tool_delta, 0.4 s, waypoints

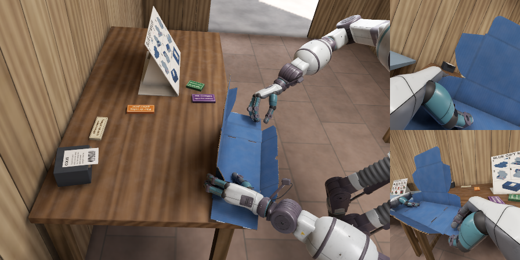R 356 872 1059, -10 73 -67, -98 -18 -5, 21, tips 21 38 153, 29 78 155, 6 80 154. L 159 874 706, -35 45 82, 93 30 23, 81, tips 40 -10 153, 30 -111 155, 6 -111 154. Base. Camera 1673, 5 67 74, 100 -7 0

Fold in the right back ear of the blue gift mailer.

R530513523501500501499t500500500i500500500m499496500 L490502509502498503503t481503500i500500500m500500500 B500499500
